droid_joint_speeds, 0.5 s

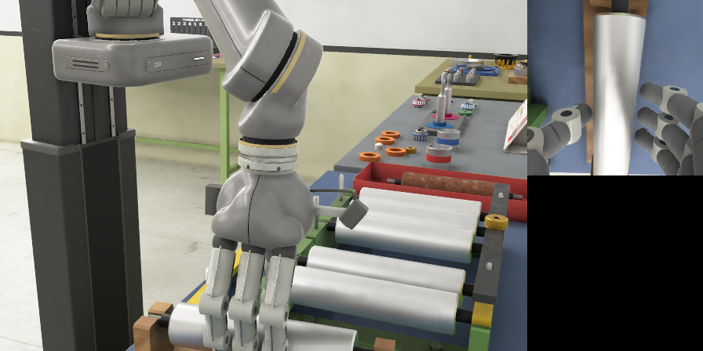R joints 38 70 7 52 -29 65 27, 666 -439 895, 2 -8 -100, 27 -96 8, 52, tips 0 -39 176, 30 36 178, 0 36 178, -30 36 178. Torso joints 858. Base. Camera 995 -951 1248, -52 81 -29, 84 54 1

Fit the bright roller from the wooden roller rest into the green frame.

[0.00, 0.00, 0.00, 0.00, 0.00, 0.00, 0.00, 0.81, 0.000, 0.033, -0.009, 0.000, -0.019, -0.003, 0.000, -0.017, -0.004, 0.000, -0.017, -0.004, 0.000, 0.000, 0.000, 0.000]
